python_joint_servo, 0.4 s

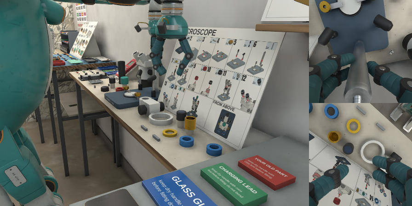R joints 54 70 -41 109 -98 97 98, 420 -306 174, -1 0 -100, -64 77 0, 34, tips 0 -26 145, 12 25 147, -12 25 147. L joints 93 21 -75 59 -92 86 129, 537 -7 164, 0 0 -100, 29 96 0, 15, tips 0 16 145, 12 -16 146, -12 -16 146. Torso joints 486. Base. Camera 34 -898 305, 46 83 -31, 87 -49 0
right.servo_j([0.950, 1.214, -0.719, 1.909, -1.704, 1.699, 1.706])
right.gripper.move(0.034)
right.move_thumb(0.000, -0.026, 0.145)
right.move_index(0.012, 0.025, 0.147)
right.move_middle(-0.012, 0.025, 0.147)
left.servo_j([1.617, 0.364, -1.311, 1.025, -1.599, 1.507, 2.258])
left.gripper.move(0.015)
left.move_thumb(0.000, 0.016, 0.145)
left.move_index(0.012, -0.016, 0.146)
left.move_middle(-0.012, -0.016, 0.146)
torso.move(0.486)
base.move(0.000, 0.000, 0.000)

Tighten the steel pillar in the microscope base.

left.servo_j([1.623, 0.359, -1.321, 1.014, -1.592, 1.500, 1.361])
left.gripper.move(0.000)
left.move_thumb(0.000, 0.000, 0.138)
left.move_index(0.012, -0.004, 0.142)
left.move_middle(-0.012, -0.003, 0.142)
